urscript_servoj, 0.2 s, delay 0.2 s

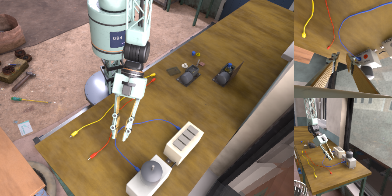R joints 11 46 126 30 -35 -4, 800 -253 109, 52 -40 -75, 62 79 1, 28. Torso joints 181. Base. Camera 1215 -423 885, -54 35 -77, 43 90 11
servoj([0.1979, 0.8085, 2.2059, 0.5294, -0.6042, -0.0782])
rq_move(214)
set_torso([0.181])
set_base([0.000, 0.000, 0.0000])

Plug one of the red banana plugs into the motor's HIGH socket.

servoj([0.2071, 0.8528, 2.0801, 0.9936, -0.5966, -0.2669])
set_base([0.000, 0.000, 0.0004])
